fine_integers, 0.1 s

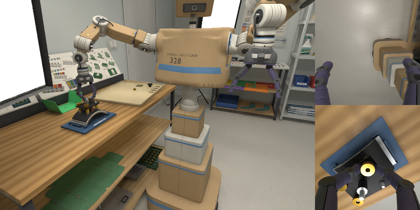R 358 -507 127, 0 0 -100, -78 62 0, 21, tips 0 -18 146, 0 19 146. L 389 332 284, 0 0 -100, 0 -100 0, 126, tips 0 75 146, 0 -74 147. Base. Camera 1069 297 485, -83 -41 -38, -44 90 -2
35841,-50715,12677,13647,-28289,-70,2061,0,-1842,14566,0,1879,14606,38897,33214,28437,31409,8,-39,12610,0,7455,14602,0,-7402,14656,0,0,0

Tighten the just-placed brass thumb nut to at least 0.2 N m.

35837,-50745,12680,6036,-30819,-89,490,0,-623,14086,0,104,13883,38908,33230,28439,31406,9,-27,12610,0,7456,14602,0,-7402,14656,6,-1,0
